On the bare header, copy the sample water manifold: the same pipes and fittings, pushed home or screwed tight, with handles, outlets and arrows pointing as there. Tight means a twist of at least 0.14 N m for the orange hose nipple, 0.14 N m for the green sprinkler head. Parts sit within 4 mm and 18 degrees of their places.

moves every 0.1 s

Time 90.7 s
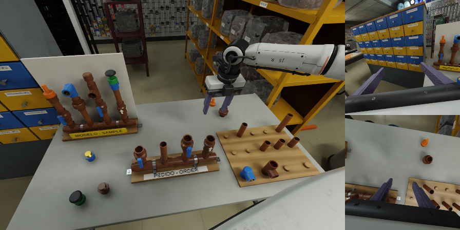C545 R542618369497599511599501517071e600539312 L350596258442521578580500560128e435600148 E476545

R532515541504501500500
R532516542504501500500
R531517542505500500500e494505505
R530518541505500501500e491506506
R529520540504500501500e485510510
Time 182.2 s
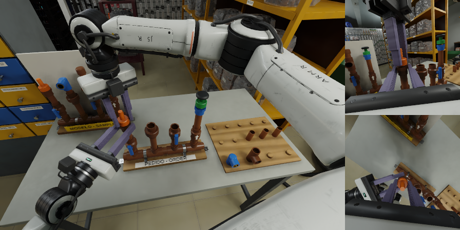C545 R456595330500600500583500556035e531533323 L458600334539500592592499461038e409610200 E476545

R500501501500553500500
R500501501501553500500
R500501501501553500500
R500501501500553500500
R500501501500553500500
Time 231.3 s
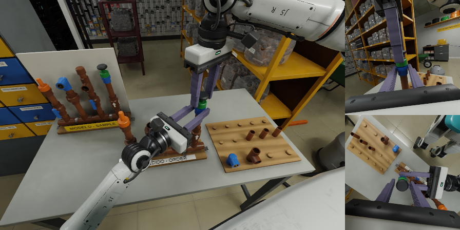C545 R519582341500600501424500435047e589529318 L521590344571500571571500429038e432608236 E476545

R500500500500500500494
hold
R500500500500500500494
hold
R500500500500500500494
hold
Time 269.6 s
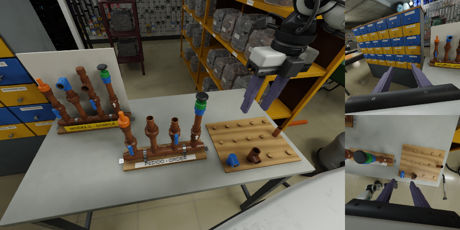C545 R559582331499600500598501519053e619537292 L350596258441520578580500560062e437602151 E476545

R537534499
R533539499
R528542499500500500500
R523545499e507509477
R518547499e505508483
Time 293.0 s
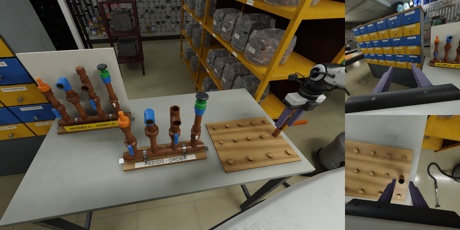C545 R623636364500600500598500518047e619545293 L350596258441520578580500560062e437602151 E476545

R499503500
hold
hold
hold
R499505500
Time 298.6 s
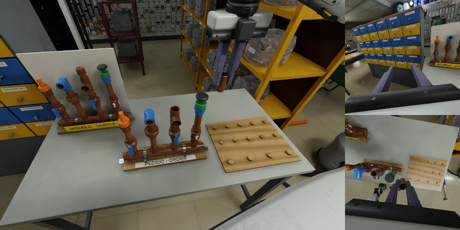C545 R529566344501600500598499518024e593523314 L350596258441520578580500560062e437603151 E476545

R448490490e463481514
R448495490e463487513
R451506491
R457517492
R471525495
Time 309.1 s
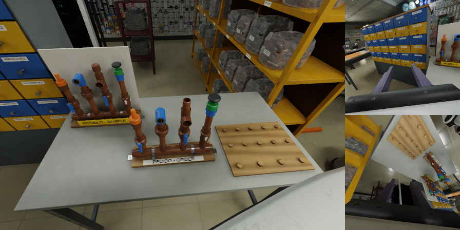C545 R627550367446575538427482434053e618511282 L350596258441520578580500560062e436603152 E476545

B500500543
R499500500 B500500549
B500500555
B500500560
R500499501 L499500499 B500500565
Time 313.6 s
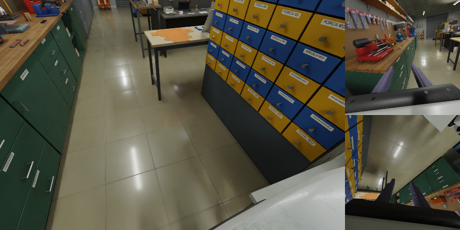C545 R627550367446575538427482434053e618511280 L350596258441520578580500560062e439603148 E476545

B559500500
B555500500
B549500500
B543500500
B536500500
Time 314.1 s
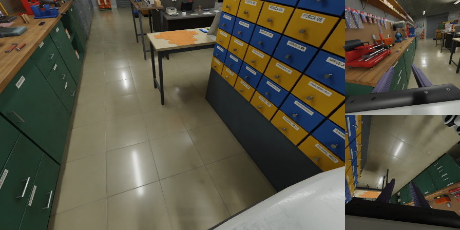C545 R627550367446575538427482434053e618511282 L350596258441521578580500560062e438603149 E476545

B528500500
B520500500
B511500500
B504500499
B503500495
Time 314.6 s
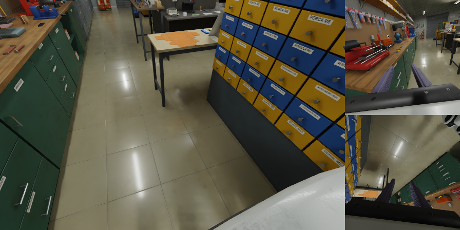C545 R627550367446575538427482434053e617511284 L350596258441520578580500560062e437603151 E476545

B506500490
B510500484
B515499477
R501500499 L500500501 B519499471
B522499465
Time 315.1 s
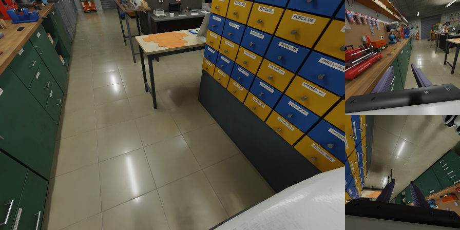C545 R628550367446575538427482434053e617511284 L350596258441520578580500560062e439603149 E476545

R500501500500501500500 B525499459
B529499454
L500500501 B532499449
B535499444
R500500500 B538498440
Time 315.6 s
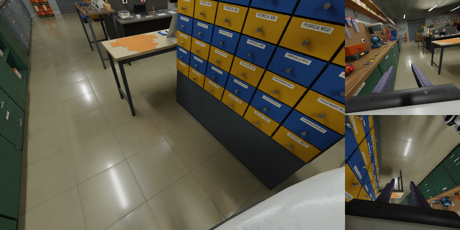C545 R628550367447575539427482434053e617511283 L350596259441520578580500560062e440603148 E476545

R501500500 L501500500 B540497436
L501500501 B542497432
B544497428
R500500499 B546497425
B548497423
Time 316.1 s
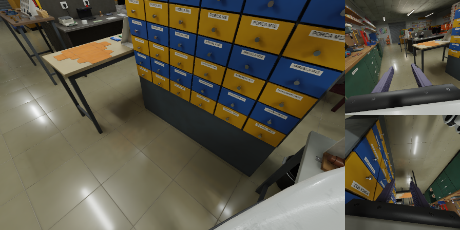C545 R628550366447575539427482434053e617511284 L350596259441520578580500560062e440603147 E476545

B549496421
B550496420
L501499500500501500500 B551496419
B551496418
B551496417
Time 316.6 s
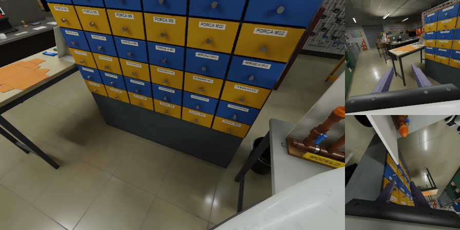C545 R628550366447575539427482434053e617511283 L350596259442520579580500560062e440603146 E476545

B550496418
B550496419
B549497421
B548497422
L500500500 B547497425
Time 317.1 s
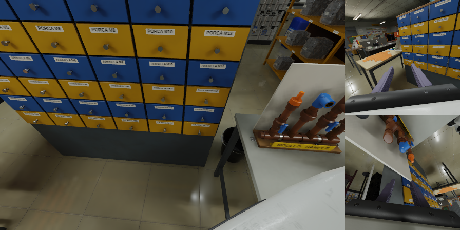C545 R628550366447575539427482434053e618511282 L350596259442521579580500560062e437603151 E476545

B545497428
B543497431
B541497434
B538498438
B535498442
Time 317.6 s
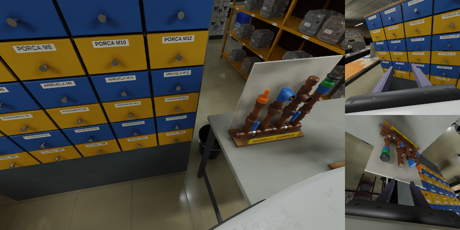C545 R628550366447575539427482434053e617511283 L350596259442521578580500560062e439603148 E476545

R500500500 B533499447
L501500499 B530499453
R499500501 L500500499 B526499458
B522499463
B519499469
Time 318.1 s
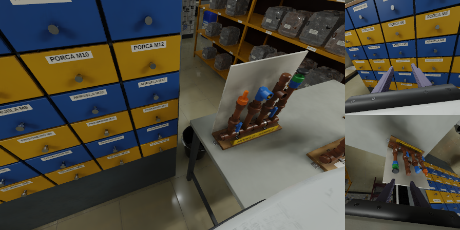C545 R628550367447575538427482434053e617511283 L350596259442520579580500560062e438603149 E476545

L500500499 B516500475
R499500500 B512500481
L500500499 B508500488
R499500500 L500499498500499500500 B503500494
R499500500500499500500
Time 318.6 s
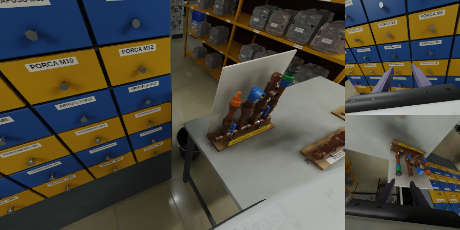C545 R627550367447575538427482434053e617511283 L350596258441521578580500560062e437603151 E476545

hold
R500500500
hold
hold
hold
B502500500
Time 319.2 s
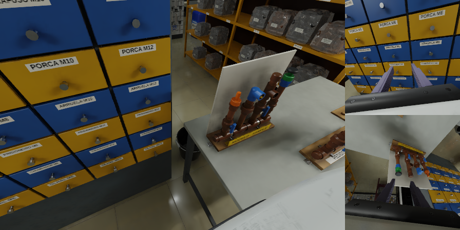C545 R627550367446575538427482434053e617511283 L350596258441521578580500560062e437603151 E476545

B511500497
B526500493
B540500490
B547499488
B547499488
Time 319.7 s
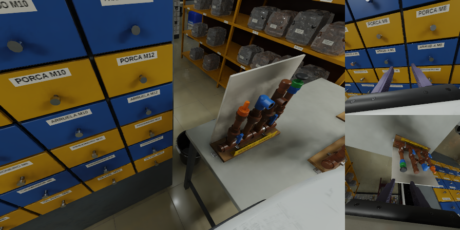C545 R627550367446575538427482434053e617511283 L350596258441521578580500560062e438603151 E476545

B539500490
B524500493
B509500499
B502500509
B505500522
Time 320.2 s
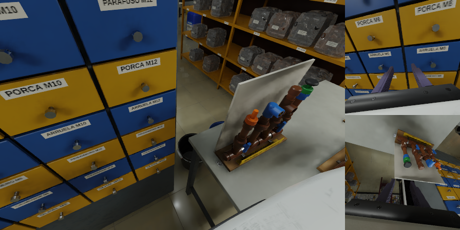C545 R627550367446575538427482434053e617511283 L349596258441520578580500560062e436603152 E476545

R498500502 L499501500 B511500535
B516501546
L499500500 B519501556
R499499500 B522501564
R499500501 B524501569
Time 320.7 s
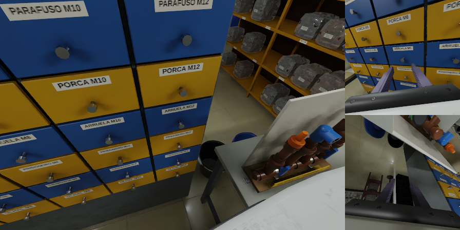C545 R627550367446575538428482434053e617511284 L349596258441521578580500560062e437603151 E476545

L500501500 B525502572
B525502573
R499499500 B524502570
B521501565
B519501558
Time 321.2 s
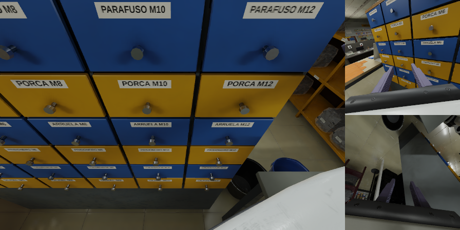C545 R626550367446576538428482434053e619511280 L350596257441521578580500560062e436602151 E476545

R501499498 B516501548
R501499499 B513500537
R502499499 L500500501 B508500525
B504500512
R502500498 L501499501
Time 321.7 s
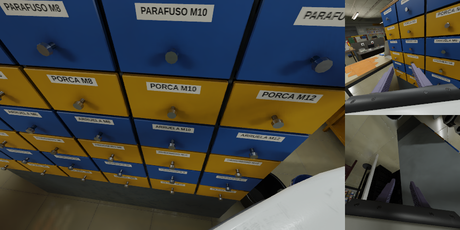C545 R627550367446575538427482434053e617511283 L350596258441521578580500560062e437603151 E476545

hold
hold
hold
hold
E496499
E478496
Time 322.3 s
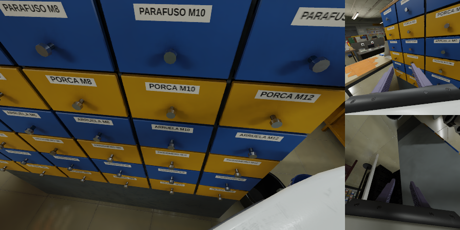C545 R626550368446575537428482433053e617511285 L349596257440521577579500561062e438603151 E475545

E448490
E415484
E387479
E371476
E369476
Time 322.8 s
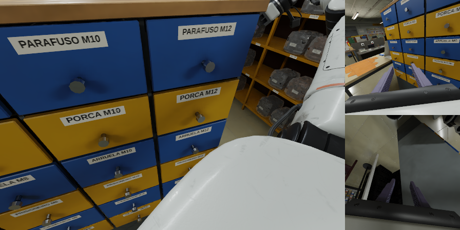C539 R538552413434575505472482406053e572513336 L355598177409521537537500593062e485605131 E445539

E382478
E408483
E444490
hold
hold
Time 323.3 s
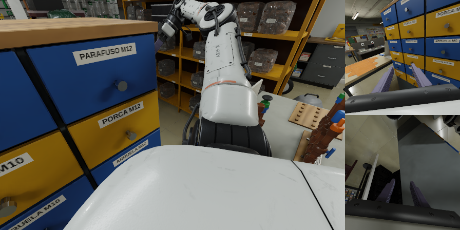C535 R463554414437575479510482402053e524515356 L386600126402521499499500600062e524607133 E422535

hold
hold
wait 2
R507505501499501498500
R515511501498503495500
R524518501498504492500
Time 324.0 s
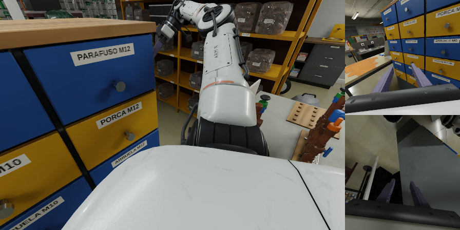C535 R465556414440577479508480402053e525515356 L386600126402521498498500600062e524607134 E422535

R531523501497505490500
R535526500496506489500
R536528499495506488500
R535528498495505488500
R535529496496505488500
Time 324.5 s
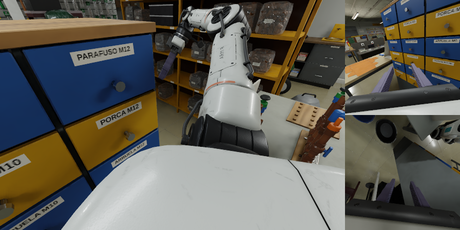C535 R484570414455587479493473404053e531515355 L386600126402521498498500600062e524607134 E422535

R535529495496505488500
R534528494495505488500
R533529492495505488500
R533530491495504488500
R532529490495504488500
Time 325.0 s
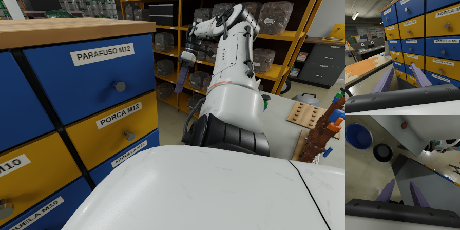C535 R501585411471592475478468408053e534515354 L386600126402521498498500600062e524607133 E422535

R531530489495504488500
R531529488495503487500
R531529487495503487500
R530530485495503487500
R529530485496502487500
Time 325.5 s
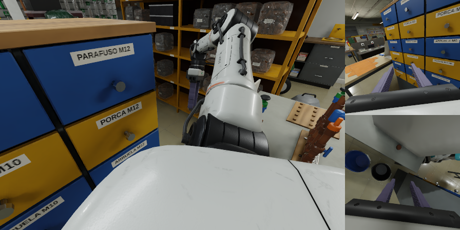C535 R520604404493594466463466413053e534517355 L386600126402521498498500600062e524607134 E422535

R529529484496502487500
R528529483496502487500
R526528484497501487500
R523524486498500488500
R516516490498500492500
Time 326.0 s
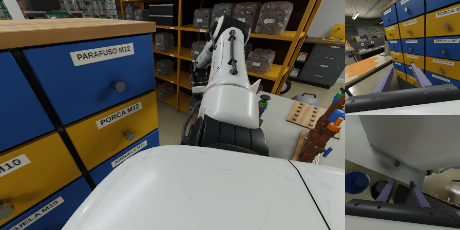C535 R534618396513591461453471416053e531520357 L386600126402521498498500600062e524607133 E422535

R510509494499500495500
R505505498
R501502499500500499500
hold
hold
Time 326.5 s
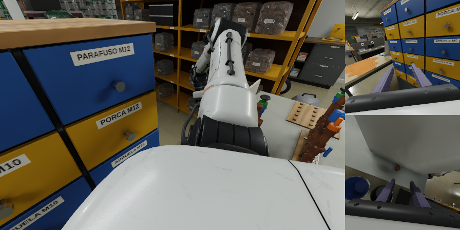C535 R538622394519590460451473417053e530521358 L386600126402521498498500600062e524607134 E422535

hold
hold
R501500500
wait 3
R505504497500500498500
R510509494500500495500
